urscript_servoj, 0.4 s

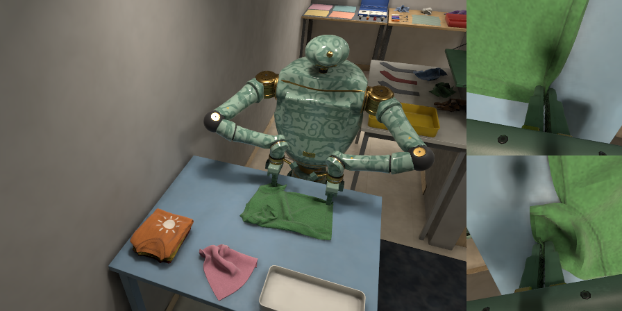R joints 85 34 -116 132 83 -90 43, 297 -123 15, 5 0 -100, 100 -1 5, 4. L joints 84 37 -111 127 86 -88 35, 337 131 15, 5 -1 -100, -100 -5 -5, 5. Torso joints 309. Base. Camera 1479 135 1072, -75 -29 -60, -35 94 -2
servoj([1.4893, 0.5855, -2.0178, 2.3119, 1.4401, -1.5692, 0.7588]) # right
rq_move(245) # right
servoj([1.4729, 0.6444, -1.9364, 2.2103, 1.4924, -1.5401, 0.6176]) # left
rq_move(245) # left
set_torso([0.309])
set_base([0.000, 0.000, 0.0000])

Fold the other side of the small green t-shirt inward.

servoj([1.4913, 0.5889, -2.0164, 2.3087, 1.4428, -1.5662, 0.7507]) # right
rq_move(240) # right
servoj([1.4752, 0.6437, -1.9339, 2.2037, 1.4979, -1.5382, 0.6104]) # left
rq_move(240) # left
